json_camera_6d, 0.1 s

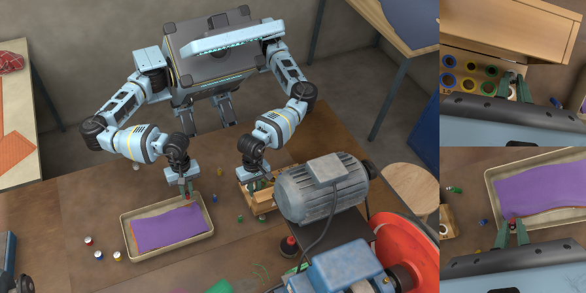R -113 163 1328, 11 79 61, -93 29 -21, 15. L 127 165 1380, 11 79 60, -93 30 -22, 15. Base. Camera 1239, -1 -62 -78
{"right": {"position": [-0.113, 0.163, 1.328], "rotation": [0.348, 0.540, -0.767, -0.931, 0.294, -0.215], "gripper": 0.015}, "left": {"position": [0.127, 0.165, 1.380], "rotation": [0.353, 0.534, -0.769, -0.929, 0.300, -0.218], "gripper": 0.015}, "base": [0.000, 0.000, 0.000]}

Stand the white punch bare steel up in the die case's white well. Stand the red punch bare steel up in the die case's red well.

{"right": {"position": [-0.113, 0.163, 1.328], "rotation": [0.347, 0.540, -0.767, -0.931, 0.295, -0.215], "gripper": 0.000}, "left": {"position": [0.128, 0.166, 1.382], "rotation": [0.353, 0.533, -0.769, -0.929, 0.301, -0.218], "gripper": 0.000}, "base": [0.000, 0.000, 0.000]}
